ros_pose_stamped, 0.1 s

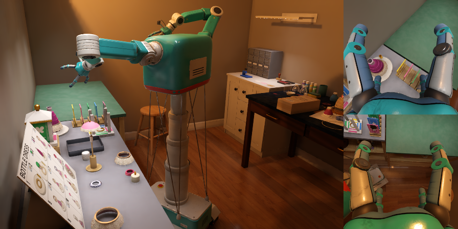R 310 -188 464, 49 48 -73, 35 -87 -34, 126, tips 0 -73 123, 72 0 123, 0 72 123, -72 0 123. L 458 395 317, 86 3 -51, 39 -69 61, 126, tips 0 78 120, 77 0 120, 0 -77 120, -75 0 121. Base. Camera -896 1397 664, 53 -78 -34, -83 -56 1
right_pose: {position: {x: 0.3096, y: -0.1878, z: 0.4644}, orientation: {x: -0.923, y: -0.120, z: -0.292, w: 0.221}}
right_gripper: {position: 0.1261}
right_thumb: {thumb_x: 0.0000, thumb_y: -0.0725, thumb_z: 0.1232}
right_index: {index_x: 0.0724, index_y: 0.0000, index_z: 0.1233}
right_middle: {middle_x: 0.0000, middle_y: 0.0724, middle_z: 0.1233}
right_ring: {ring_x: -0.0724, ring_y: 0.0000, ring_z: 0.1233}
left_pose: {position: {x: 0.4581, y: 0.3952, z: 0.3173}, orientation: {x: 0.796, y: 0.349, z: 0.461, w: 0.181}}
left_gripper: {position: 0.1261}
left_thumb: {thumb_x: 0.0000, thumb_y: 0.0778, thumb_z: 0.1200}
left_index: {index_x: 0.0772, index_y: 0.0000, index_z: 0.1200}
left_middle: {middle_x: 0.0000, middle_y: -0.0775, middle_z: 0.1197}
left_ring: {ring_x: -0.0754, ring_y: 0.0000, ring_z: 0.1209}
base: {forward: 0.0000, left: 0.0000, turn_left: 0.000}

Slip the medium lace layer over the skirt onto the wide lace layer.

right_pose: {position: {x: 0.3098, y: -0.1880, z: 0.4643}, orientation: {x: -0.923, y: -0.120, z: -0.292, w: 0.221}}
left_pose: {position: {x: 0.4305, y: 0.4403, z: 0.2780}, orientation: {x: 0.791, y: 0.364, z: 0.460, w: 0.172}}
left_thumb: {thumb_x: 0.0000, thumb_y: 0.0788, thumb_z: 0.1200}
left_index: {index_x: 0.0763, index_y: 0.0000, index_z: 0.1200}
left_middle: {middle_x: 0.0000, middle_y: -0.0775, middle_z: 0.1207}
left_ring: {ring_x: -0.0734, ring_y: 0.0000, ring_z: 0.1219}
base: {forward: -0.0001, left: 0.0000, turn_left: 0.000}
